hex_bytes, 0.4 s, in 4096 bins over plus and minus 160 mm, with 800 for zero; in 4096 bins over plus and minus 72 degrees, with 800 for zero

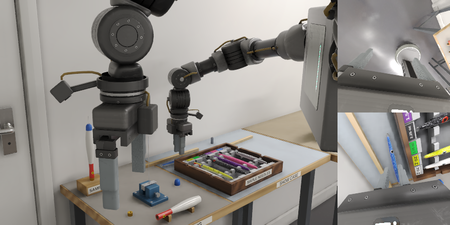R 40 517 1373, 0 100 0, 55 0 -84, 23. L -62 233 496, 0 100 0, 22 0 98, 110. Camera 571, 0 26 97, 100 0 0

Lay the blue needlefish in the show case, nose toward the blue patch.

7E982C8E88067FD800C98800801800800800800000
